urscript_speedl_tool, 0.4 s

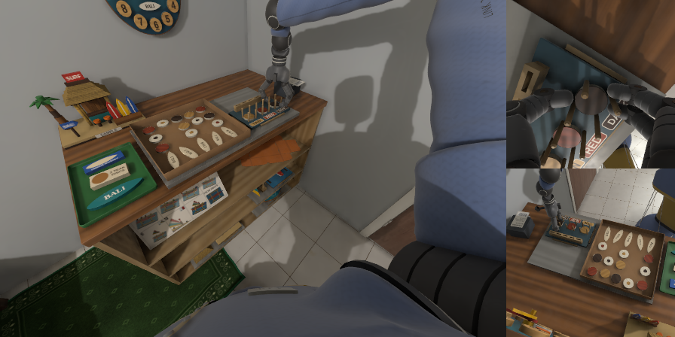R 109 416 818, 0 100 1, 93 1 -37, 47, tips 0 -36 159, 15 32 159, -15 37 163. Base. Camera 456, 0 74 67, 100 0 0

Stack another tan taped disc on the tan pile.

speedl(in_tool([0.000, 0.002, -0.017, 0.00, 0.00, 0.00]), a=5)
rq_move(173)
set_thumb([0.000, 0.000, 0.000])
set_index([0.000, 0.000, 0.000])
set_middle([0.000, 0.000, 0.000])
set_base([0.000, 0.000, 0.000])
